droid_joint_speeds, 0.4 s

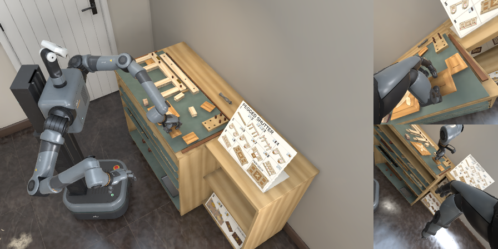R joints -21 56 46 125 97 -94 -34, 372 -450 1004, 1 -1 -100, 70 72 0, 96, tips 17 -13 122, 29 106 123, 6 107 125, -18 107 121. L joints 104 17 -104 61 -99 77 -73, 623 -50 917, 1 0 -100, -77 -64 -1, 10, tips 17 -27 108, 25 -64 109, 6 -44 67, -13 -41 59. Torso joints 627. Base. Camera 679 -1182 2294, 1 65 -76, 100 -2 0

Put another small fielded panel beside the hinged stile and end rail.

[0.00, 0.00, 0.01, 0.00, 0.00, 0.00, -0.01, 0.00, 0.000, 0.000, 0.000, 0.000, 0.000, 0.000, 0.000, 0.000, 0.000, 0.000, 0.000, 0.000, 0.11, 0.75, -0.16, 1.04, -0.15, -0.10, 0.32, 1.00, 0.000, 0.000, 0.000, 0.000, 0.000, 0.000, 0.000, -0.003, -0.004, 0.000, 0.000, 0.000, 0.000, 0.000, 0.000, 0.000]
